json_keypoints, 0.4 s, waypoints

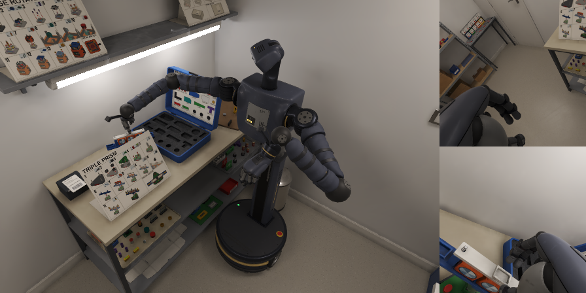R 464 -649 222, -8 -1 -100, -32 -95 3, 33, tips 15 23 125, 23 71 126, 6 71 125, -10 41 66, -21 39 60. L 439 202 388, -1 0 -100, -94 34 1, 21, tips 15 -29 125, 24 -65 125, 7 -65 125, -10 -41 66, -21 -39 60. Base. Camera 1100 607 1192, -58 -50 -64, -67 75 2
{"right": {"points": [473.7, -647.7, 341.7, 472.5, -623.8, 221.2, 455.6, -673.8, 223.0], "thumb": [14.5, 23.0, 124.7], "index": [23.3, 70.7, 125.8], "middle": [6.3, 71.0, 125.2], "ring": [-9.9, 40.6, 65.5], "little": [-21.5, 39.2, 59.7]}, "left": {"points": [439.4, 202.0, 507.8, 419.2, 209.2, 387.9, 458.2, 195.1, 387.6], "thumb": [14.7, -28.9, 124.7], "index": [23.9, -65.2, 125.5], "middle": [6.8, -65.5, 125.0], "ring": [-9.8, -40.7, 65.7], "little": [-21.1, -39.3, 59.5]}, "base": [0.0, 0.0, 0.000]}

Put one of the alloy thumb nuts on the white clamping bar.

{"right": {"points": [448.9, -636.0, 410.2, 462.3, -599.0, 292.9, 454.3, -658.6, 288.7], "thumb": [14.5, 19.0, 124.7], "index": [23.3, 74.7, 125.8], "middle": [6.3, 74.0, 125.2], "ring": [-9.9, 40.7, 65.7], "little": [-21.1, 39.2, 59.0]}, "left": {"points": [438.3, 202.0, 508.2, 417.8, 209.4, 388.3, 457.7, 194.9, 388.0], "thumb": [14.6, -28.4, 124.9], "index": [24.1, -65.6, 125.8], "middle": [6.8, -65.3, 124.9], "little": [-21.7, -39.4, 59.0]}}
